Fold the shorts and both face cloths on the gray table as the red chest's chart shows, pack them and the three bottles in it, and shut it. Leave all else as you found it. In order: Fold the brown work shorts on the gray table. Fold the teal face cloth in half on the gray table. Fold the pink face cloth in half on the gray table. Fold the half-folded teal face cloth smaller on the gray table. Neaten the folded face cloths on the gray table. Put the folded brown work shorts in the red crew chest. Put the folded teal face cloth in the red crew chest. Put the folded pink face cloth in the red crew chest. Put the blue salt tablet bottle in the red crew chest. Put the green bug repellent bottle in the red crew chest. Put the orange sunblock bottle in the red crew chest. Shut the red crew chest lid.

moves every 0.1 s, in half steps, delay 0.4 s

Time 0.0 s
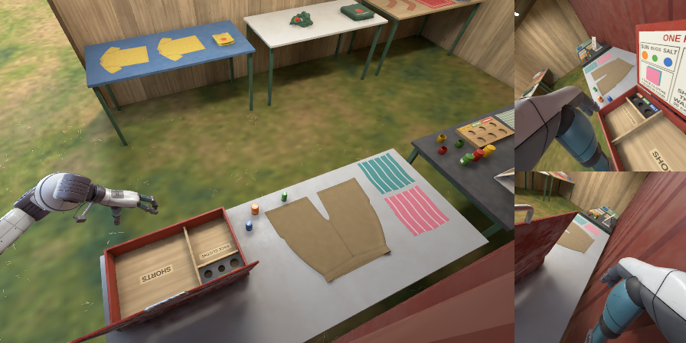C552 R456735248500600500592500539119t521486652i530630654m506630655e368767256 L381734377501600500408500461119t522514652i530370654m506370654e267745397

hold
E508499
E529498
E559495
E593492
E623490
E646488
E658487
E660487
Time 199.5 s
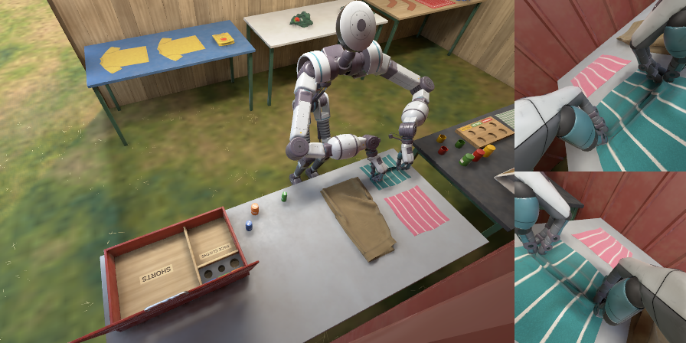C552 R686837508500600500556500417000t522549652i530568654m506567654e556778509 L731837526501600499481501598000t522452654i531436655m504442653e784773652

R500478500 L500478500
R499472502 L499472502
R499470502 L499470502
R498468503 L499468502
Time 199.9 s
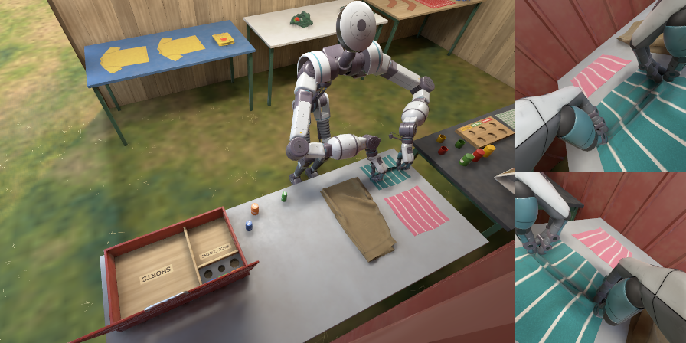C552 R686836507500600500556500417000t522549652i530567654m506567654e556778509 L731836526501600500481501598000t523452654i532435655m506441654e784773652

R498466503e500482491 L498466503
R500464504e501480489 L497462505
R499462506e503480490 L499460506
R498462508e502484492 L498462508
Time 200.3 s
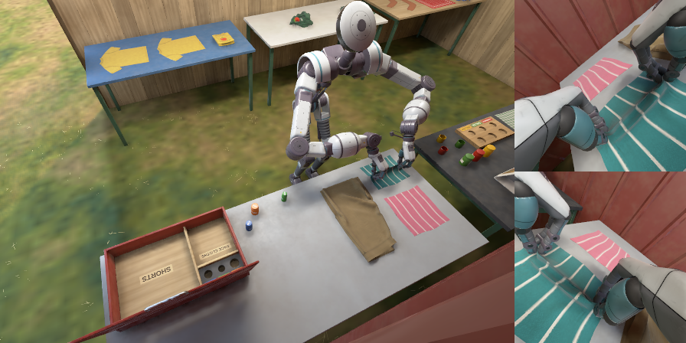C552 R686831508500600500556500417000t522549652i530568654m506567654e556776508 L731831526501600499481501598000t522452654i531435655m505441654e785771652

R497458510e502482492 L497462510
R496460511 L496462511
R496462511 L496460511
R495464513 L495462513
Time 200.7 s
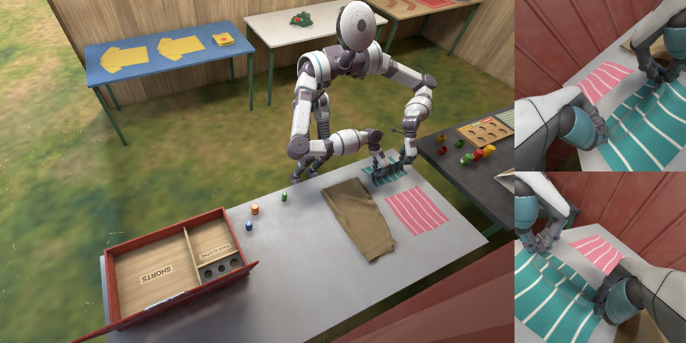C552 R686824508500600500556500417000t522549652i530568654m506567654e556773507 L730823527501600499481501598000t522452654i531435655m505441654e786768652

R494464515 L494464515
R493466517 L493466517
R492470518 L492470518
R492472518e501484494 L494472519
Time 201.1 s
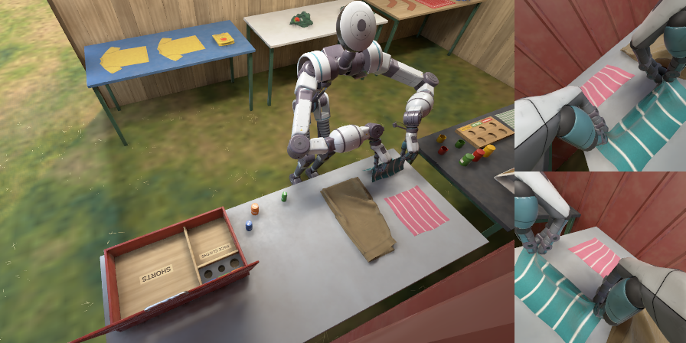C552 R685816511500600500556500417000t522549652i530568654m506567654e556769505 L730815529501600499481501598000t522452654i531435655m505441654e787765653

R494476519 L493476517
R493480517 L493480517
R494484515 L493484517
R495486513 L497486514
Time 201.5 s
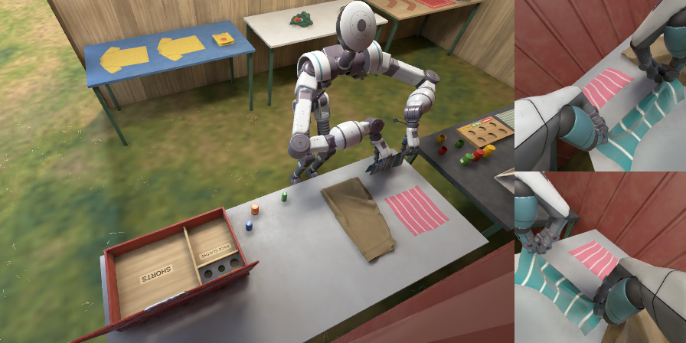C552 R684809514500600500556500417000t522549652i530568654m506567654e557767504 L728808533501600499481501598000t522452654i531435655m505441654e788762655

R497490510 L497490510e504486505
R499496506 L497496505
hold
hold
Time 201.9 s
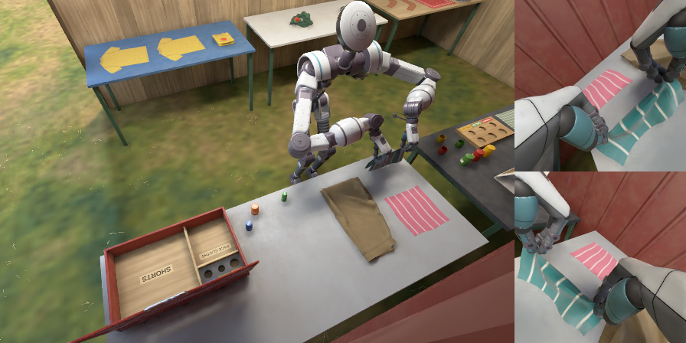C552 R682804518500600500556500417000t522549652i530568654m506567654e557765503 L727803536501600499481501598000t522452654i531435655m505441654e789759657

R500500500
hold
hold
hold
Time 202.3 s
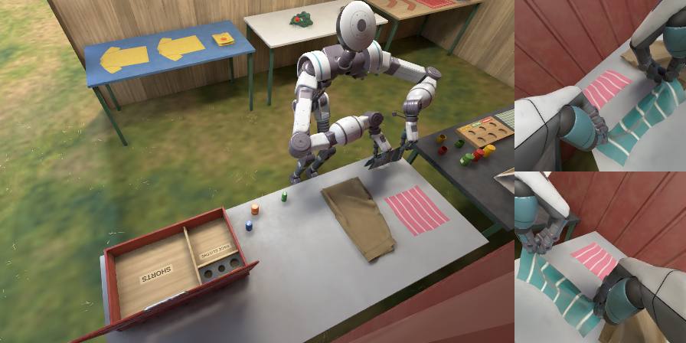C552 R682803519500600500556500417000t522549652i530568654m506567654e557765503 L726802537501600499481501598000t522452654i531435655m505441654e789758657

hold
hold
hold
hold
